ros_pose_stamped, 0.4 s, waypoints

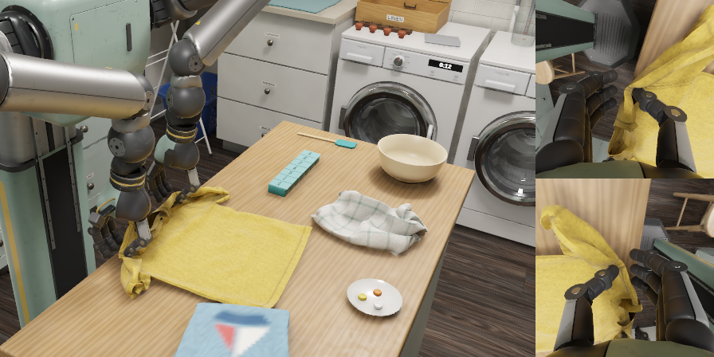R 317 -214 38, -15 -3 -99, -98 -16 16, 14, tips 0 -17 145, 23 16 147, 0 15 147, -23 16 147. L 281 1 32, -16 -2 -99, 97 16 -16, 20, tips 0 20 145, 23 -18 146, 0 -18 147, -23 -18 146. Base. Camera 926 -889 708, -37 79 -50, 89 45 6
right_pose: {position: {x: 0.3173, y: -0.2136, z: 0.0385}, orientation: {x: 0.759, y: -0.647, z: -0.049, w: 0.061}}
right_gripper: {position: 0.0144}
right_thumb: {thumb_x: 0.0000, thumb_y: -0.0171, thumb_z: 0.1448}
right_index: {index_x: 0.0230, index_y: 0.0156, index_z: 0.1466}
right_middle: {middle_x: 0.0000, middle_y: 0.0150, middle_z: 0.1467}
right_ring: {ring_x: -0.0230, ring_y: 0.0156, ring_z: 0.1468}
left_pose: {position: {x: 0.2814, y: 0.0011, z: 0.0323}, orientation: {x: -0.647, y: -0.759, z: 0.057, w: 0.055}}
left_gripper: {position: 0.0201}
left_thumb: {thumb_x: 0.0000, thumb_y: 0.0198, thumb_z: 0.1449}
left_index: {index_x: 0.0230, index_y: -0.0182, index_z: 0.1463}
left_middle: {middle_x: 0.0000, middle_y: -0.0180, middle_z: 0.1467}
left_ring: {ring_x: -0.0230, ring_y: -0.0183, ring_z: 0.1464}
base: {forward: 0.0000, left: 0.0000, turn_left: 0.000}

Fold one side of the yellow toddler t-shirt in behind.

right_pose: {position: {x: 0.3081, y: -0.2154, z: 0.0381}, orientation: {x: 0.757, y: -0.645, z: -0.068, w: 0.081}}
right_gripper: {position: 0.0249}
right_thumb: {thumb_x: 0.0000, thumb_y: -0.0234, thumb_z: 0.1449}
right_index: {index_x: 0.0230, index_y: 0.0209, index_z: 0.1466}
right_middle: {middle_x: 0.0000, middle_y: 0.0211, middle_z: 0.1467}
right_ring: {ring_x: -0.0230, ring_y: 0.0210, ring_z: 0.1468}
left_pose: {position: {x: 0.2730, y: -0.0005, z: 0.0322}, orientation: {x: -0.645, y: -0.756, z: 0.082, w: 0.072}}
left_gripper: {position: 0.0305}
left_thumb: {thumb_x: 0.0000, thumb_y: 0.0257, thumb_z: 0.1449}
left_index: {index_x: 0.0230, index_y: -0.0240, index_z: 0.1463}
left_middle: {middle_x: 0.0000, middle_y: -0.0240, middle_z: 0.1467}
left_ring: {ring_x: -0.0230, ring_y: -0.0246, ring_z: 0.1465}
base: {forward: 0.0000, left: 0.0001, turn_left: 0.000}
